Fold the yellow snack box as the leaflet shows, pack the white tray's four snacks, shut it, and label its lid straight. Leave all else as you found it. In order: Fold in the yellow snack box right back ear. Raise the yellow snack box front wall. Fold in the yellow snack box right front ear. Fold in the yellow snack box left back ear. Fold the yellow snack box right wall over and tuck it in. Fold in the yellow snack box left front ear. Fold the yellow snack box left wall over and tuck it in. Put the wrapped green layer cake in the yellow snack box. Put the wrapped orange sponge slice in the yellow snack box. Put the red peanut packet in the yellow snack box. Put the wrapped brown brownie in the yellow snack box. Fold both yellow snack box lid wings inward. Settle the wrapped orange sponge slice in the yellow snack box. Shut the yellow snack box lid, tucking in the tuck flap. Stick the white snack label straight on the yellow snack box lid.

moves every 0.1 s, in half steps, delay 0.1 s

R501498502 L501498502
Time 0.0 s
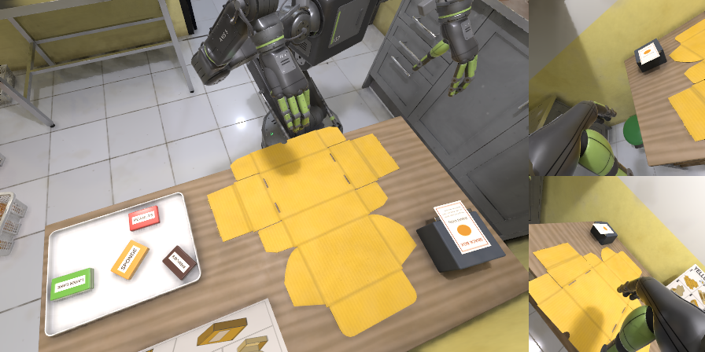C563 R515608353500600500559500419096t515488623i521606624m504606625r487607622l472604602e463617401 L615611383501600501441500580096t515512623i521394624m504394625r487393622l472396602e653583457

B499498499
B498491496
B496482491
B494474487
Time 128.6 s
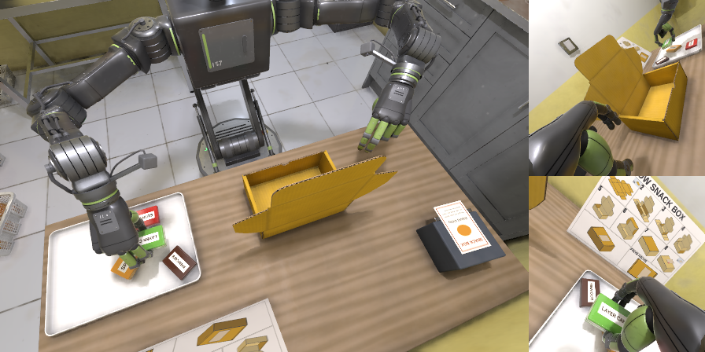C563 R437635280499600500530500405043t514516624i523574625m506575625r490543556l478542551e375612352 L565620339486594469540534585057t515489624i524417625m507417625r490460566l479461559e597600446

R594478549
R592478549e553486473
R592478549502498501500e554482478
R595478548
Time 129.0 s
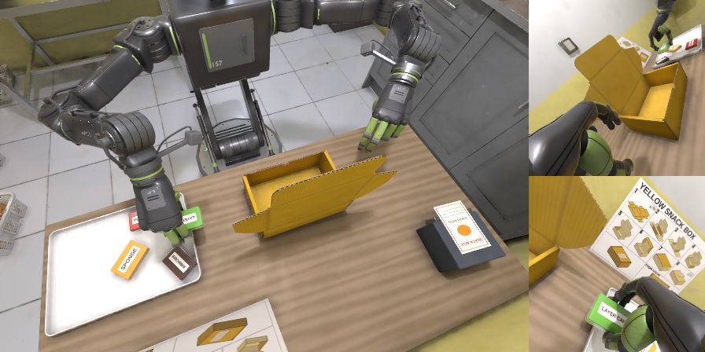C563 R458631290500600500531500405043t514516624i523574625m506575625r490543556l478542551e385611347 L565620339485594469540534585057t515489624i524417625m507417625r490460566l479461559e597600446

R593480547
R593480547
R593484545
R596490542
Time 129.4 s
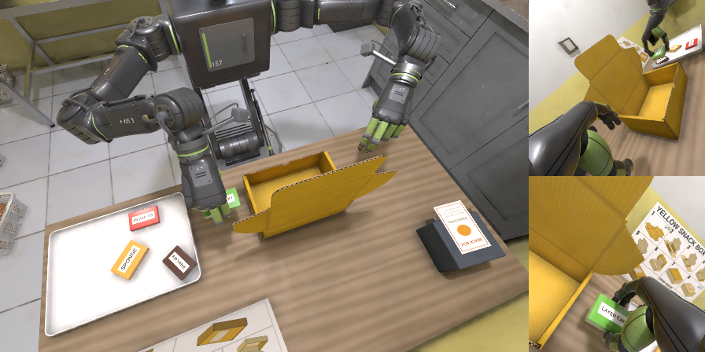C563 R479627300500600500531500405043t514516624i523574625m506575625r490543556l478542551e400607342 L565620339485594469540534585057t515489624i524417625m507417625r490460566l479461559e597600446

R597494538498498499500e583482494
R597496538
R597494538
R597494538t502515498
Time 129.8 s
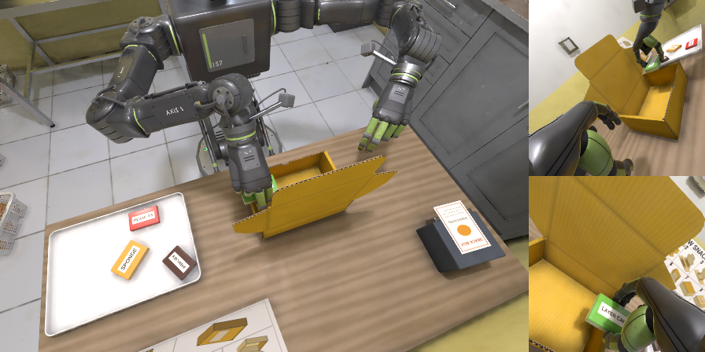C563 R504626309500600500532500405043t514516624i523574625m506575625r490543556l478542551e423603341 L565620339485594469540534585057t515489624i524417625m507417625r490460566l479461559e597600446

R596496535
R596500535
R593510531e586490528
R581528523
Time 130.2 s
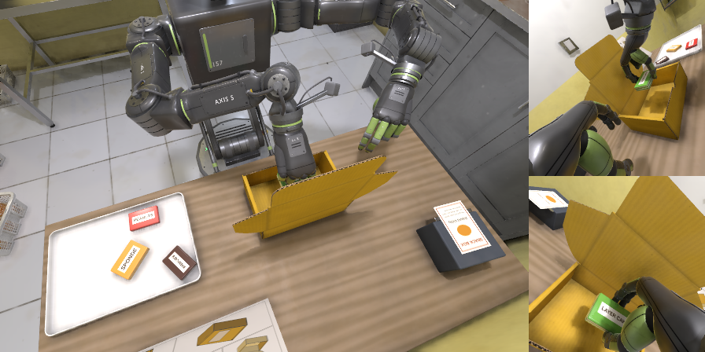C563 R523626316500600500532500405043t515516624i523574625m506575625r490543556l478542551e439602344 L565620339485594469540534585057t515489624i524417625m507417625r490460566l479461559e597600446

R550560506
R519586491
R501588488
R497576495
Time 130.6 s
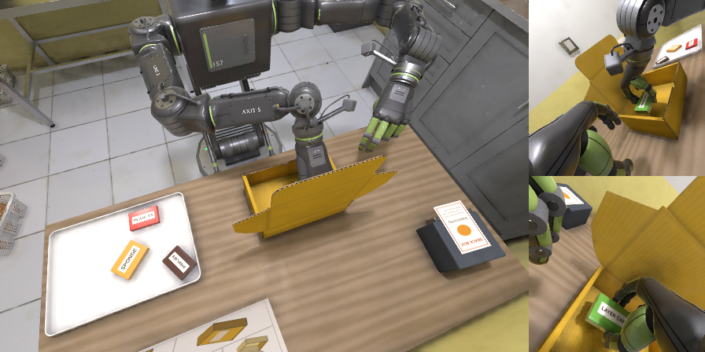C563 R533643316500600500532500405043t515516624i523574625m506575625r490543556l478542551e449609347 L565620339485594469540534585057t515489624i524417625m507417625r490460566l479461559e597600446

R498554501
R497532503
R498514501
Re500496500
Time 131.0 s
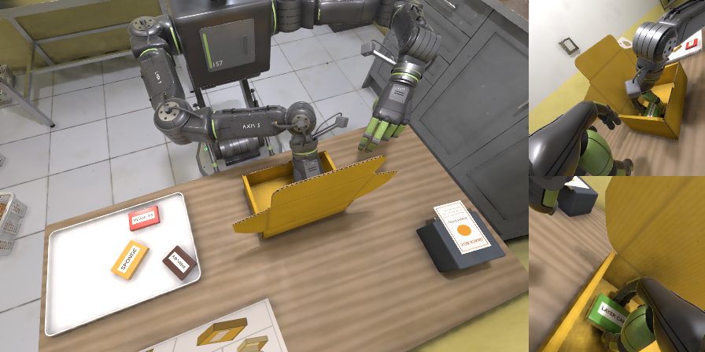C563 R533652316500600500532500405043t515516624i523574625m506575625r490543556l478542551e448614347 L565620340485594469540534585057t515489624i524417625m507417625r490460566l479461559e597600446

hold
hold
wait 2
R496496501
R494496500
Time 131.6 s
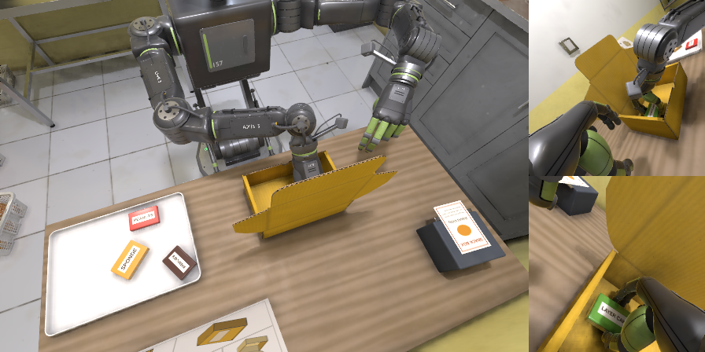C563 R533652316500600500532500405043t515516624i523574625m506575625r490543556l478542551e448614347 L565620339485594469540534585057t515489624i524417625m507417625r490460566l479461559e597600446

hold
hold
hold
Rt500508499i500496499m500497499
Rt499500500i500499500m500499500
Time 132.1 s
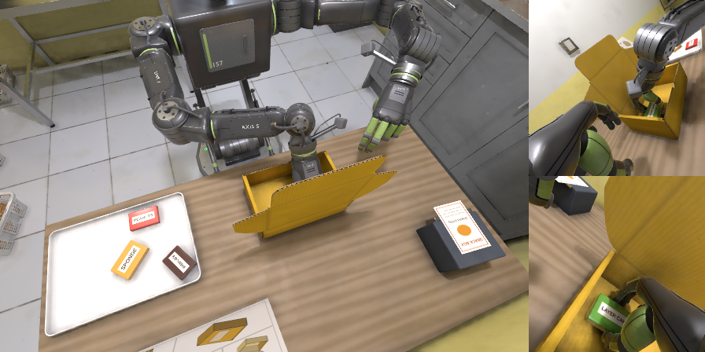C563 R533652316500600500532500405043t515516624i524574625m506575625r490543556l478542551e447614346 L565620339485594469540534585057t515489624i524417625m507417625r490460566l479461559e597600446

Rt500498500i500502500m500502500
R498490501t500496500i500504500m500504500
R498452501t501491500i500512500m500511500r500499502l500499501
R497410503t501487500i500515500m500515500r500496503l500500503
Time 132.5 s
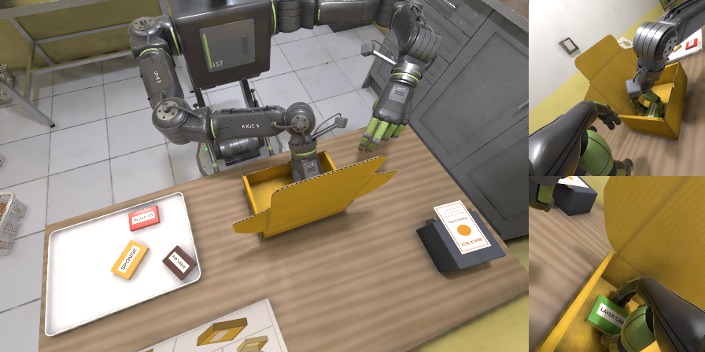C563 R533651316500600500532500405050t514513624i524577625m506578625r490543556l478542551e448613346 L565620339485594469540534585057t515489624i524417625m507417625r490460566l479461559e597600446

R493392509t500491500m500511500r500499505l500499504
R483400510t500496500r500499503l501497504
R451430497500494500500r500501505l501498505e460464487
R418462481500488500500r500499505
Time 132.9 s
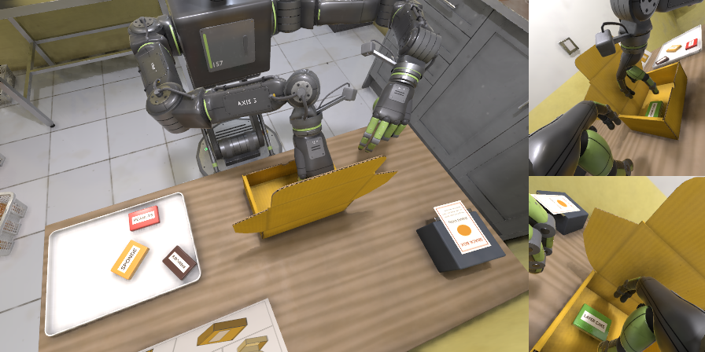C563 R530629317500600500533500406073t515502625i524591626m506590625r490541561l478539556e448603347 L565620340485594469540534585057t515489624i524417625m507417625r490460566l479461559e597600446

R400484470500486500500
R399496469502486501500r500500502l500500502
R399498469502486501500r500500501
R399498469502486501500
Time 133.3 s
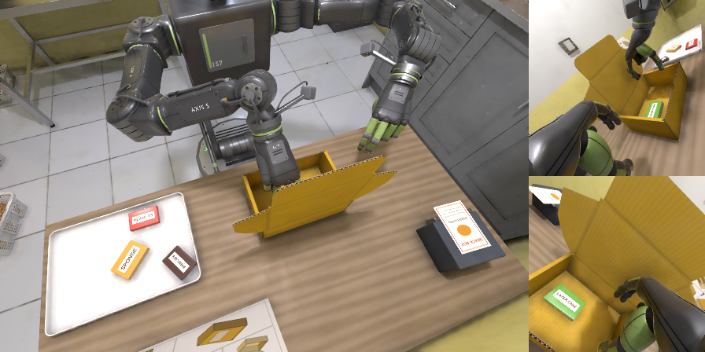C563 R509626310500600500542500409073t515502625i524591626m506591625r490540565l479539559e429603341 L565620339485594469540534585057t515489624i524417625m507417625r490460566l479461559e597600446

R399498467500486500500e403510498
R399498467500486500500
R400498465500484500500
R400502463500482500500
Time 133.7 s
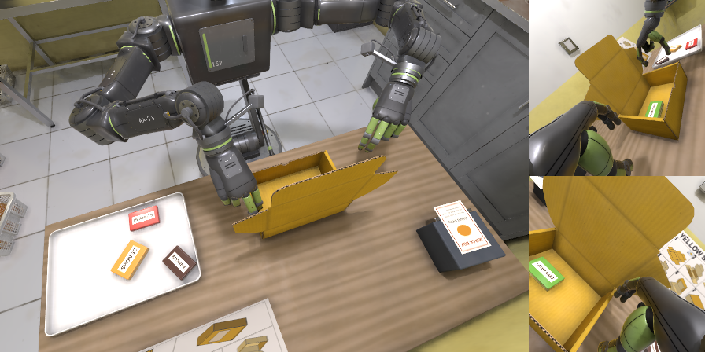C563 R485626302500600500554499416073t515502625i524591626m506591625r490540566l478539560e402607342 L565620340485594469540534585057t515489624i524417625m507417625r490460566l479461559e597600446

R401508460500478500500
R404514456502476501500
R405516454502474501500
R407516453500474500500
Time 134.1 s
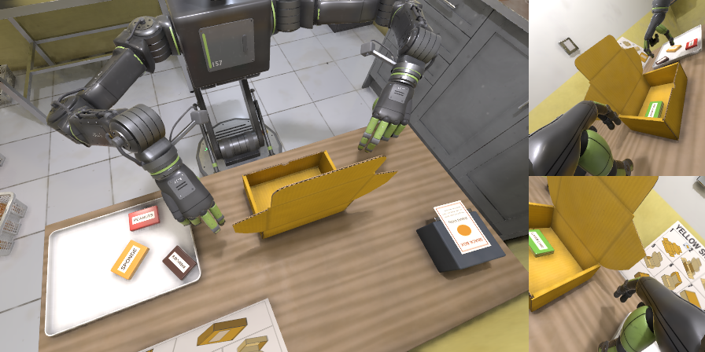C563 R464629293500600501568500427073t515502625i524591626m506591625r490540566l478539560e387612346 L565620339485594469540534585057t515489624i524417625m507417625r490460566l479461559e597600446

R407516453498474499500e458506517
R407516455499474502500
R406516457499474502500
R407516455500474500500
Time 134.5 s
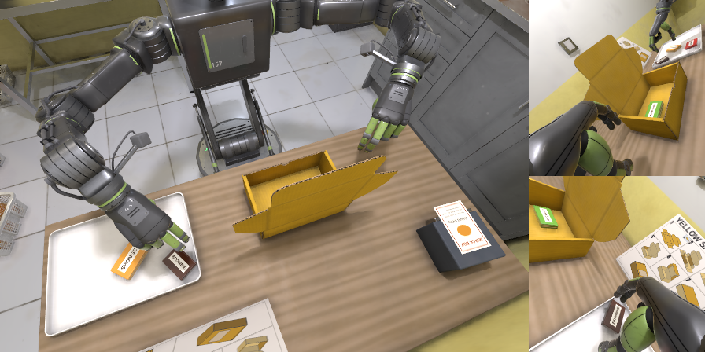C563 R446633284500600500579500439073t515502625i524591626m506591625r490540566l478539560e381613349 L565620339485594469540534585057t515489624i524417625m507417625r490460566l479461559e597600446

R407516453498474499500
R411518456498474499500
R422532461499476502500
R438542470499480502500
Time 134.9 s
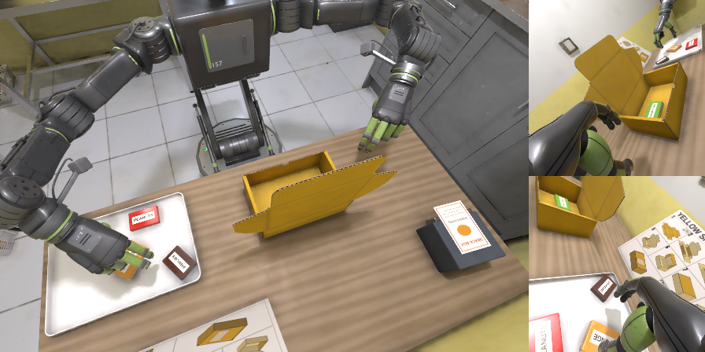C563 R425638274501600500590499456073t515502625i524591626m506591625r490540566l478539560e380614349 L565620339486594469540534585057t515489624i524417625m507417625r490460566l479461559e597600446

R465530484
hold
hold
hold
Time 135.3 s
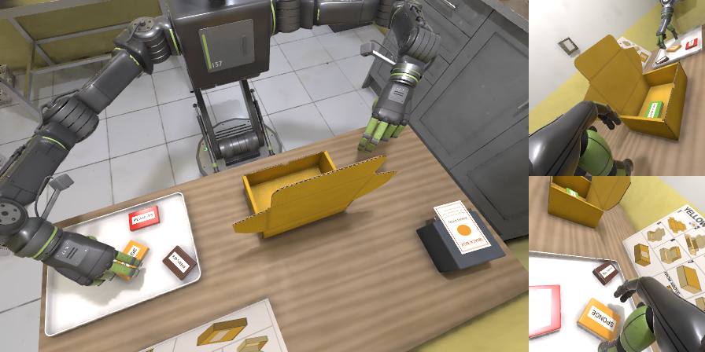C563 R419643271500600500592500462073t515502625i524591626m506591625r490540566l478539560e384614348 L565620339486594469540534585057t515489624i524417625m507417625r490460566l479461559e597600446

hold
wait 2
R501498502
hold
hold
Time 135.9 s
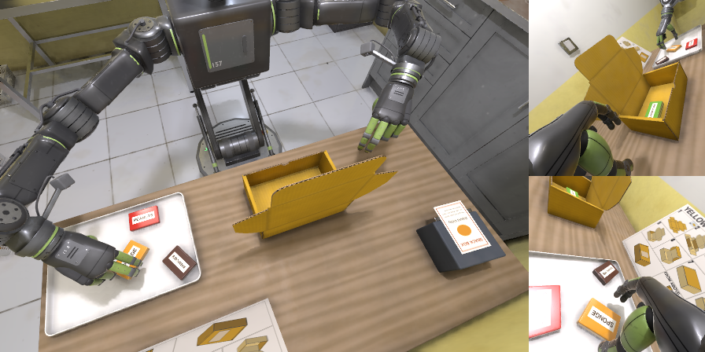C563 R419643271500600500592500462073t515502625i524591626m506591625r490540566l478539560e384614348 L565620339486594469540534585057t515489624i524417625m507417625r490460566l479461559e597600446

hold
R501516502
R501534504
R501542504
R501538504
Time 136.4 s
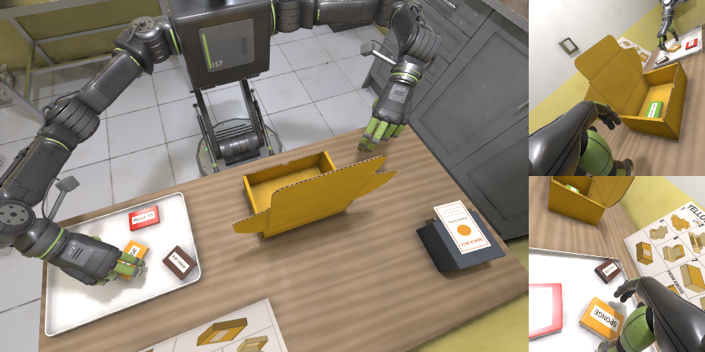C563 R420648271500600500592500462073t515502625i524591626m506591625r490540566l478539560e382617348 L565620339486594469540534585057t515489624i524417625m507417625r490460566l479461559e597600446

R501522504
hold
hold
Rt500505500i500495500m500494500
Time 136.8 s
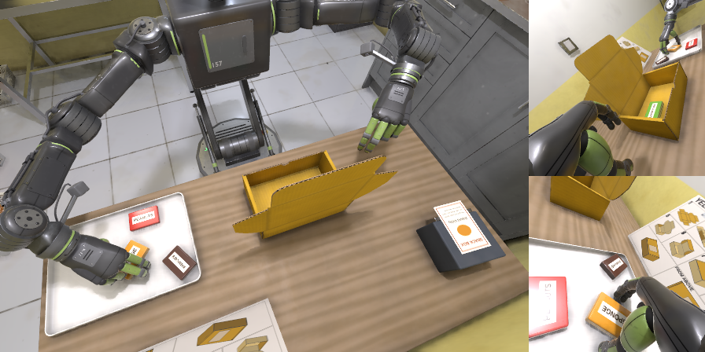C563 R420653272500600500592500462073t515502625i524591626m506591625r490540566l478539560e382619349 L565620339486594469540534585057t515489624i524417625m507417625r490460566l479461559e597600446

Rt500511500i500489500m500488500
Rt500511500i500489500m500488500
Rt500510500i500489500m500488500
Rt500510500m500495500
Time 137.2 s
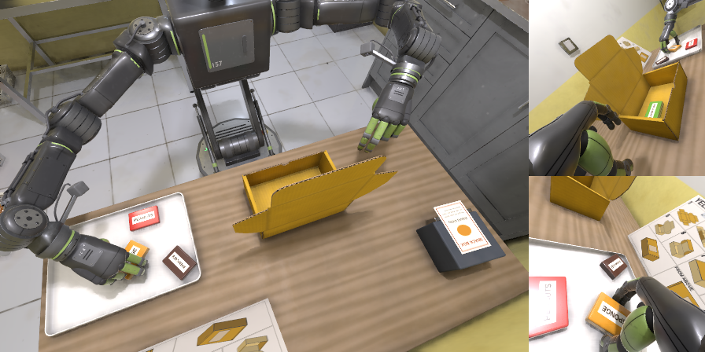C563 R420653272500600500592500462052t515512625i524580626m506579625r490540566l478539560e382619349 L565620339486594469540534585057t515489624i524417625m507417625r490460566l479461559e597600446

Rt500497500i500495500m500501500
Rt500501499i500499499m500498499
Rt501507499i500496499m500495499r500500498l501500498
Rt501515498i499495499m500493498r500500497
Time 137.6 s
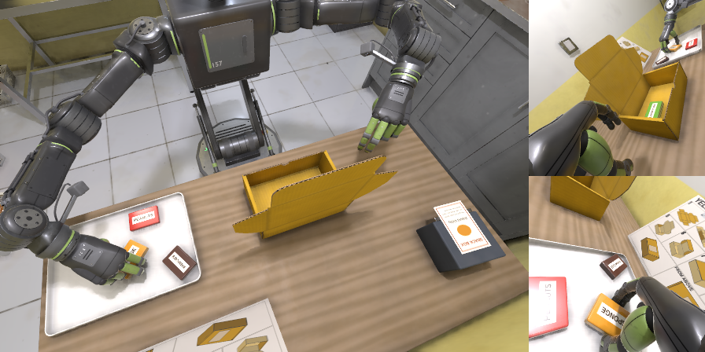C563 R420653272500600500592500462050t515512624i524577625m506577625r490540566l478539560e382619349 L565620339486594469540534585057t515489624i524417625m507417625r490460566l479461559e597600446

Rt501515499l501500497
Rt501516498i499493499m500492498r500500497l501500497
Ri500492499r500500497
Rr500500497l500500498
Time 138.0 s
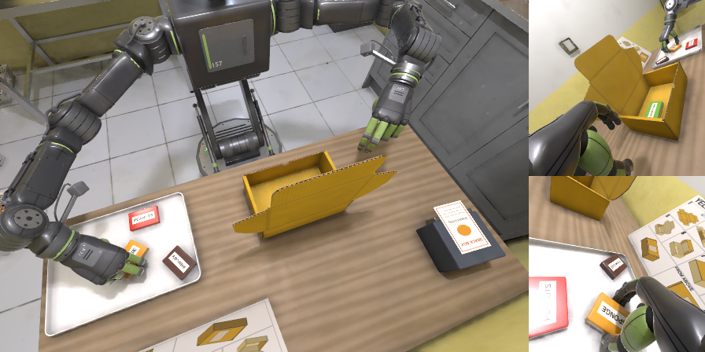C563 R420653272500600500592500462047t515514624i524577625m506576625r490540561l479539556e382619349 L565620339486594469540534585057t515489624i524417625m507417625r490460566l479461559e597600446

Rr500500497l500500498
hold
Rt500515498r500501497l500501498
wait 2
R518462511500506500500r499501499l500501499e491482504
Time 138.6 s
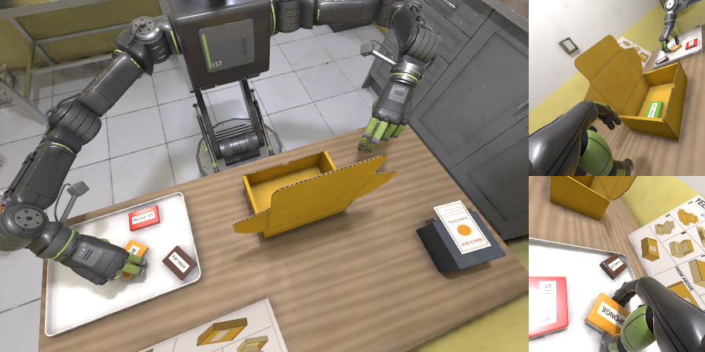C563 R420653272500600500592500462047t515514624i524576625m507576625r491541557l479540553e382619349 L565620339486594469540534585057t515489624i524417625m507417625r490460566l479461559e597600446

R540430522500512500500
R567434536500518500500
R585458545500522500500t501515498r500501499l500501499
R592468549500526500500
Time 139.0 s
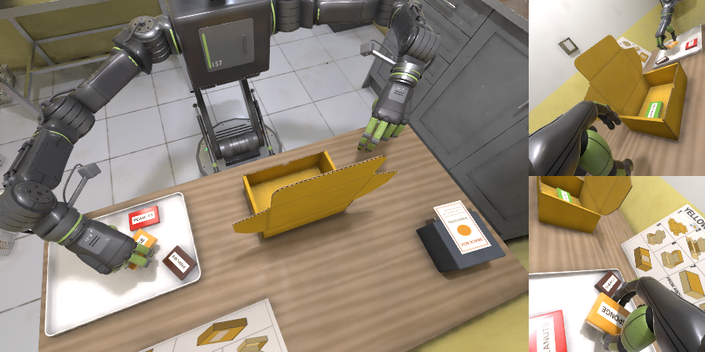C563 R431641277500600500588500452047t515514624i524576625m507576625r490542557l478541552e379616350 L565620339486594469540534585057t515489624i524417625m507417625r490460566l479461559e597600446

R594470549500526500500
R596468550501526498500
R594470549501526498500
R592470549500528500500e539478480
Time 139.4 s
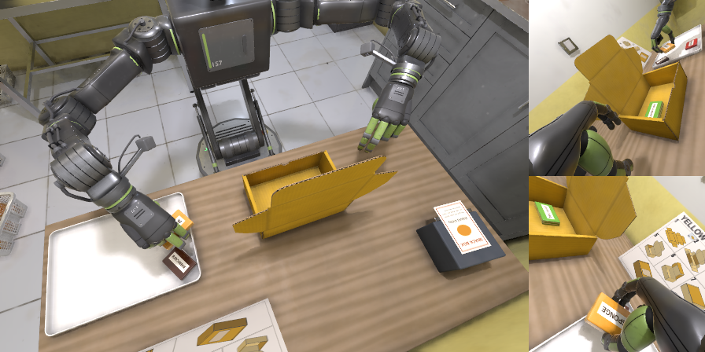C563 R451635287500600500577500436047t515514624i524576625m507576625r490542556l478542551e380615349 L565620339485594469540534585057t515489624i524417625m507417625r490460566l479461559e597600446

R592468549500528500500
R594468549501526498500
R595470548501526498500
R595476546500528500500
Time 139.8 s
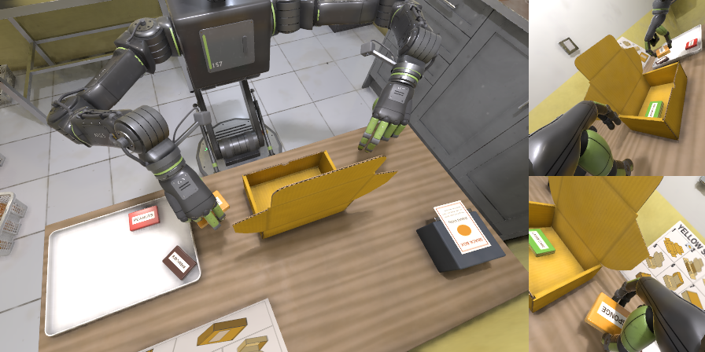C563 R472629297500600500562500422047t515514624i524576625m507576625r490542556l478542551e390611345 L565620339485594469540534585057t515489624i524417625m507417625r490460566l479461559e597601446

R596482542500526500500
R601490541500526500500
R599496538500526500500e604476494
R597508534500524500500e599482501
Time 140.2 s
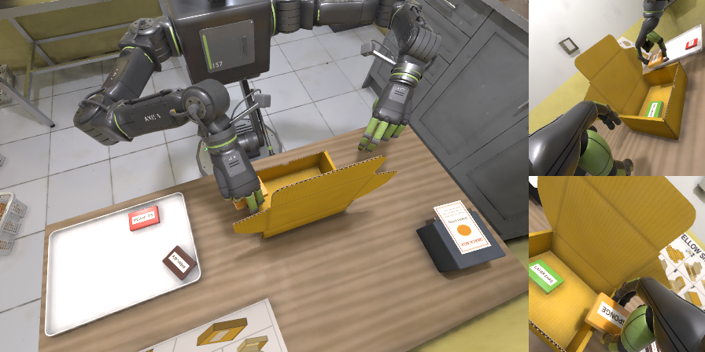C563 R494626306500600500545500411047t515514624i524576625m507576625r490542556l478542551e410606341 L565620339485594469540534585057t515489624i524417625m507417625r490460566l479461559e597601446

R587524524500522500500e590492507
R556560508500514500500
R521586491
R501592490t502515498r500501500
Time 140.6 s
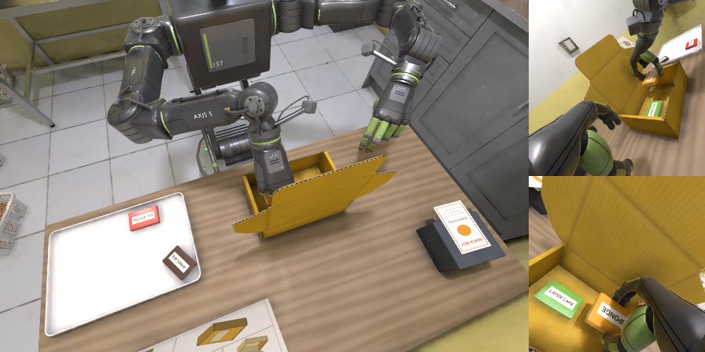C563 R511636309499600500533501406047t515514624i524576625m507576625r490542556l478542551e428605341 L565621340485594469540534585057t515489624i524417625m507417625r490460566l479461559e597600446

R497578495
R498556499
R499534502
R498516501
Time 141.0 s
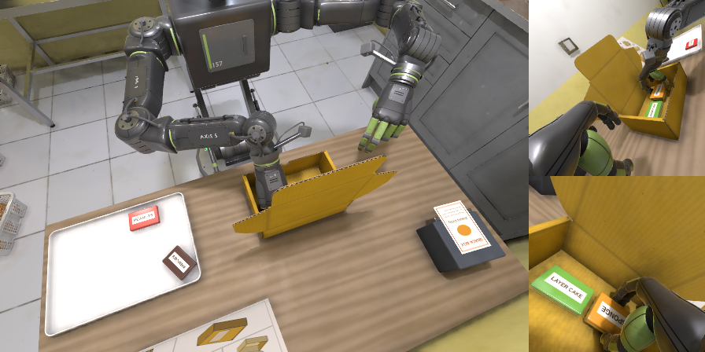C563 R511651308499600500533500406047t516514624i524576625m507576625r490543556l478542551e427615341 L565620339485594469540534585057t515489624i524417625m507417625r490460566l479461559e597600446

hold
hold
R498498501
hold
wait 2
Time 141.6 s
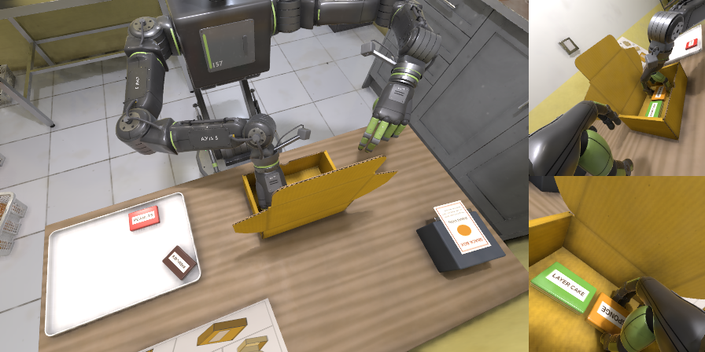C563 R511653308500600500533500406047t516514624i524576625m507576625r490543556l478542551e427617341 L565620340485594469540534585057t515489624i524417625m507417625r490460566l479461559e597600446

R496498501
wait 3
Rt500508499i499496499m500496499
R498498501t499500500i500499500m500499500
Rt500498500i500502500m500502500
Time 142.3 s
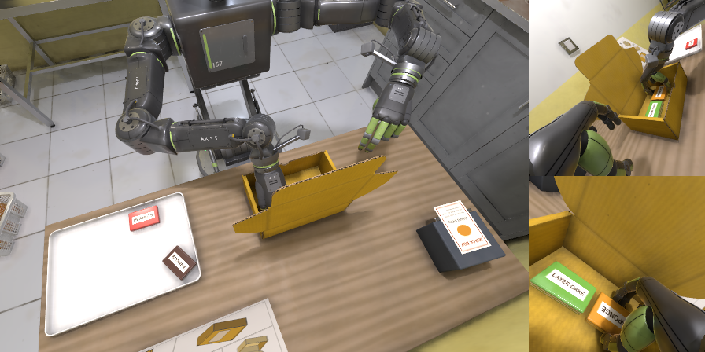C563 R510653308500600500533500406047t516514624i524576625m507576625r490543556l478542551e426617341 L565620339485594469540534585057t515489624i524417625m507417625r490460566l479461559e597600446

R498490501t500496500i500505500m500505500
R498452501t500491500i500512500m500512500r500499502l500499501
R499410504t500480499i500522500m500523500r500497503l500500503e509450498
R495392509t500484500m500519500r500498506l500499503e510436501
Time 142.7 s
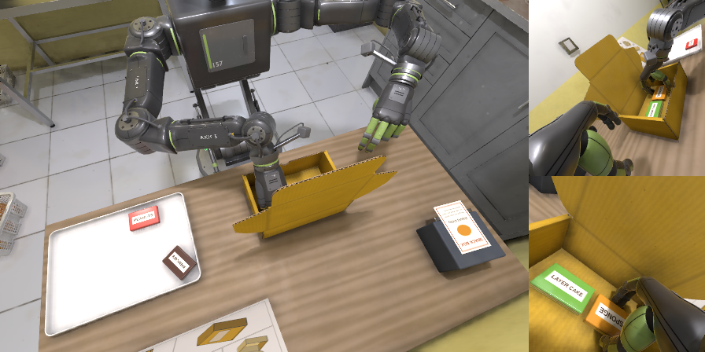C563 R510649308500600500533500406058t516509624i524582625m507582625r490543556l478542551e427615341 L565620339485594469540534585057t515489624i524417625m507417625r490460566l479461559e597600446

R485396510500496500500r500499504l501498506
R451428498500480500500
R416462482500464500500r500500502l500500503
R398484471500456500500r500500502l500500502
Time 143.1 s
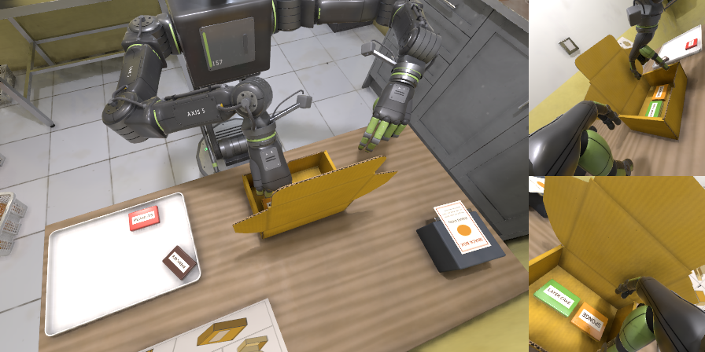C563 R506628309499600500539500408093t516493624i524600625m507600625r490541562l479539557e423604341 L565620340485594469540534585057t515489624i524417625m507417625r490460566l479461559e597600446

R395494468502452501500r500500502
R396500473502452501500r500500502
R394504476501450498500r500500502
R394510485501446498500r500500502
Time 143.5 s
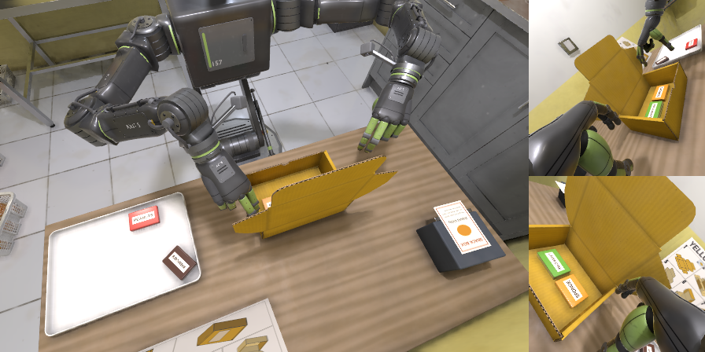C563 R484627302499600500568501427093t516493624i524600625m507600625r490540564l478539559e401609342 L565620339485594469540534585057t515489624i524417625m507417625r490460566l479461559e597600446

R393516490500444500500
R392520492500444500500
R392520492500442500500e445514526
R394520493500442500500e459504520
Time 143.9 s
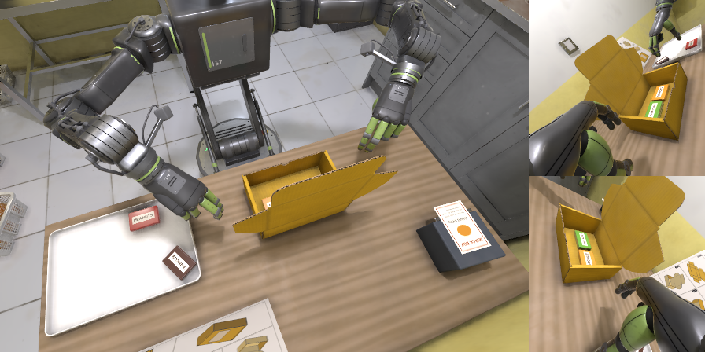C563 R460630300500600500592500460093t516493624i524600625m507600625r490540566l478539559e383615348 L565620339485594469540534585057t515489624i524417625m507417625r490460566l479461559e597600446

R394520493499444502500
R394520493499444502500
R396522493500444500500
R410536495500450500500
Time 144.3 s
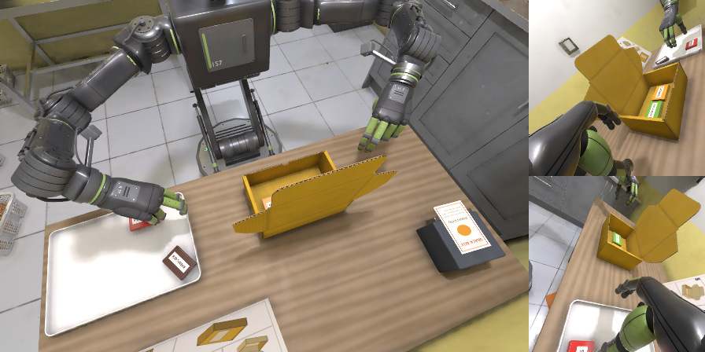C563 R434636298501600500600499508093t516493624i524600625m507601625r490540566l478539559e376616352 L565620339485594469540534585057t515489624i524417625m507417625r490460566l479461559e597600446

R430546497499460502500
R461532499499476502500
R487510501
hold
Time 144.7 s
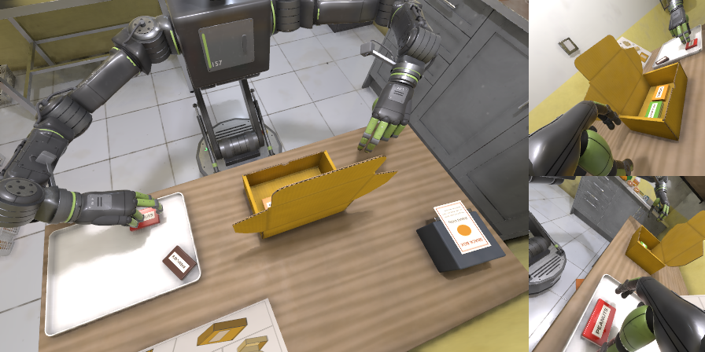C563 R422643297501600500595499531093t516493624i524600625m507601625r490540566l478539559e375618352 L565620339486594469540534585057t515489624i524417625m507417625r490460566l479461559e597600446

hold
hold
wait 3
R501496502
hold
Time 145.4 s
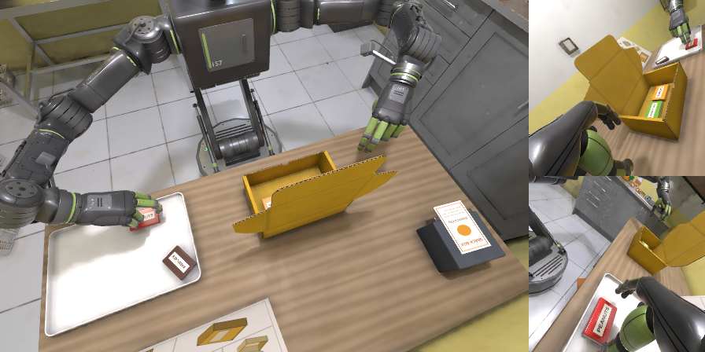C563 R422643297501600500595499531093t516493624i524600625m507601625r490540566l478539559e376617352 L565620339486594469540534585057t515489624i524417625m507417625r490460566l479461559e597600446

hold
hold
R501516504
R500536506499498502500
R498544506
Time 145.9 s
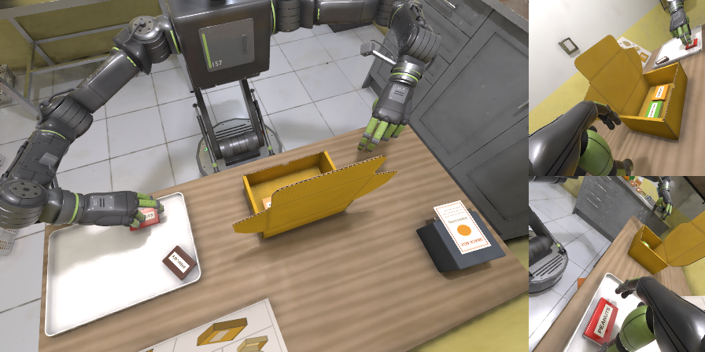C563 R422647298500600500595500532093t516493624i524600625m507601625r490540566l478539559e375619353 L565620339486594469540534585057t515489624i524417625m507417625r490460566l479461559e597600446

R498538506500498500500
R500522506
hold
hold
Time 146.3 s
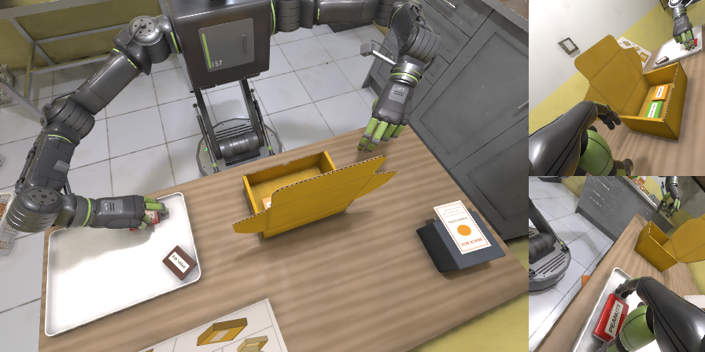C563 R422653299500600500594500533093t516493624i524600625m507600625r490540566l478539559e374622354 L565620339486594469540534585057t515489624i524417625m507417625r490460566l479461559e597600446

hold
Rt499512500i500487500m500487500
hold
Ri500488500m500488500
Rt500501500i500499500
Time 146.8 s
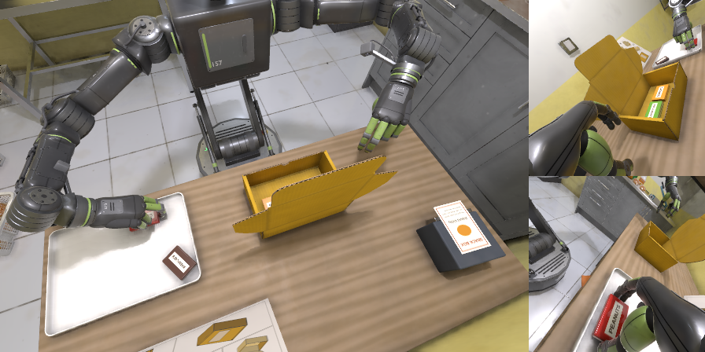C563 R422653299500600500594500533072t515502624i524589625m507589625r490540566l478539559e374622354 L565620339486594469540534585057t515489624i524417625m507417625r490460566l479461559e597600446

Rt501504500i499498500m500499500
Rt501511501i499496500m500497500r500500497l501500498
Rt501516500i499493500m499495499
Rr500500497l501500497
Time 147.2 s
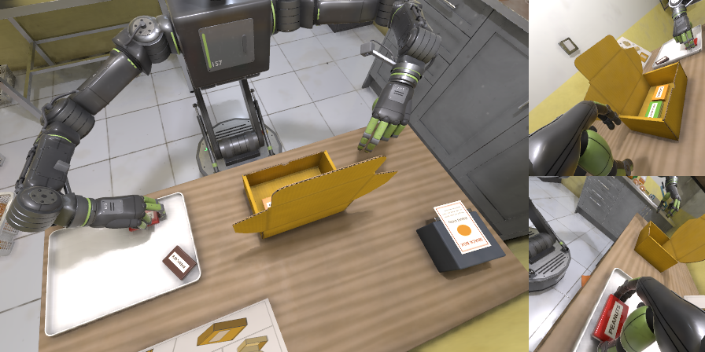C563 R422653299500600500594500533071t515503625i524589625m507589625r490540564l479539558e374622354 L565620339486594469540534585057t515489624i524417625m507417625r490460566l479461559e597600446

Rt500515500i500491500m500492499r500500497
Rl500500498
Rr500500497l500500498
Rr500500497l500501498
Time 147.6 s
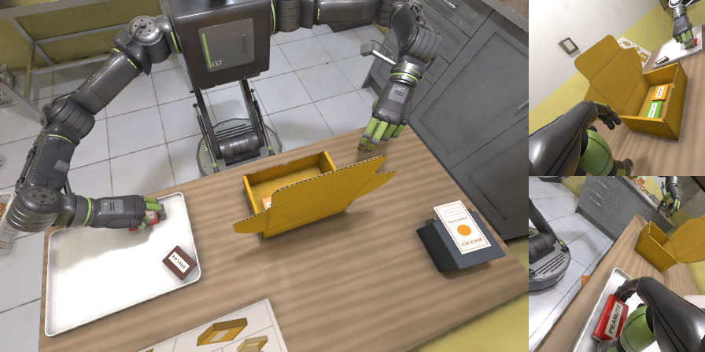C563 R422653299500600500594500533070t515503625i524588625m507589625r490540561l479540555e374622354 L565620339486594469540534585057t515489624i524417625m507417625r490460566l479461559e597600446

hold
Rt500515500r500501497l500501498
hold
hold
R518460503500508500500r499501499l500501498
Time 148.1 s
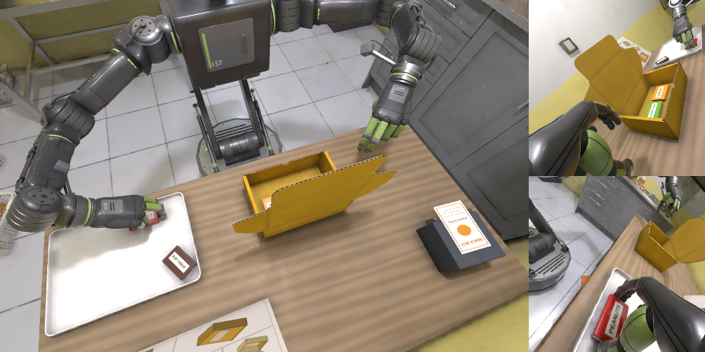C563 R422653299500600500594500533070t515503625i524588625m507589625r491541557l479541553e374622354 L565620339486594469540534585057t515489624i524417625m507417625r490460566l479461559e597600446

R543428504500516500500e512474489
R571432507500526500500e514476487
R592454507500536500500r500502499e515488490
R600466507500540500500
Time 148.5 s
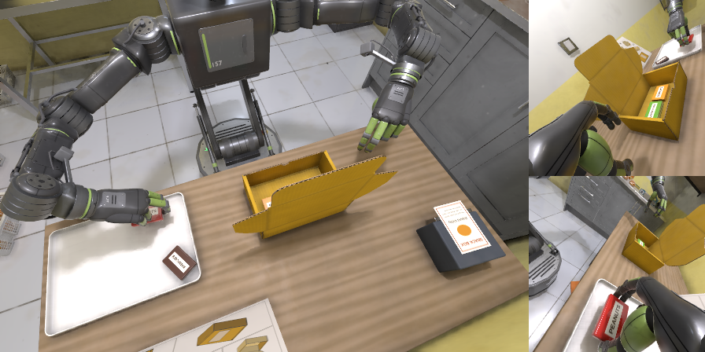C563 R433641299500600500598500518070t515503625i524588625m507589625r490542556l478542551e377617351 L565620339486594469540534585057t515489624i524417625m507417625r490460566l479461559e597600446

R602466508500540500500
R602466508499540498500
R602466506499540498500
R602466508500540500500
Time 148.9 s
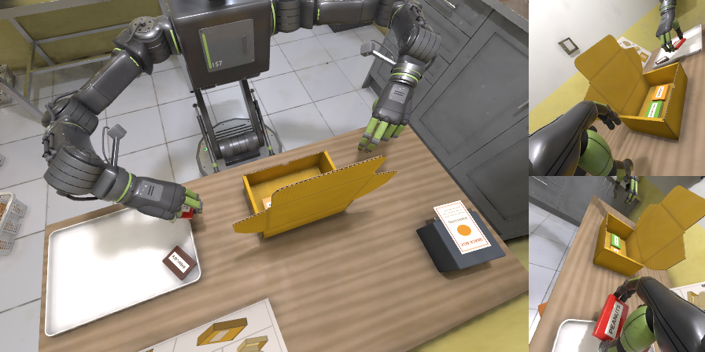C563 R453635300500600500600500492070t515503625i524588625m507589625r490543556l478542551e382616349 L565620339486594469540534585057t515489624i524417625m507417625r490460566l479461559e597600446

R602466508500540500500
R601468510499538498500e560472480
R599474516499536498500
R599484526500530500500
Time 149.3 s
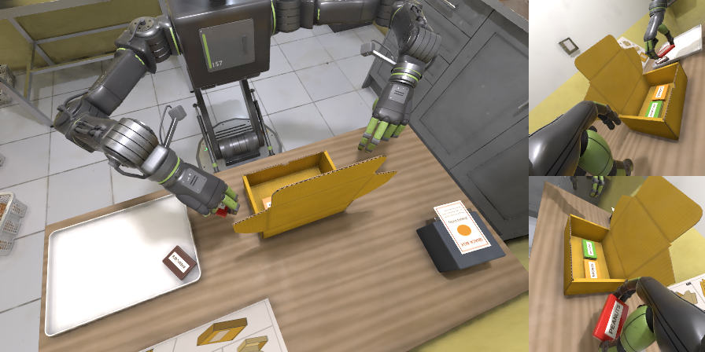C563 R476628301500600500593500463070t515503625i524588625m507589625r490543556l478542551e395611343 L565620339485594469540534585057t515489624i524417625m507417625r490460566l479461559e597600446

R598492534500522500500
R598494536498520499500
R597496538498520499500
R599496538500520500500e582480503
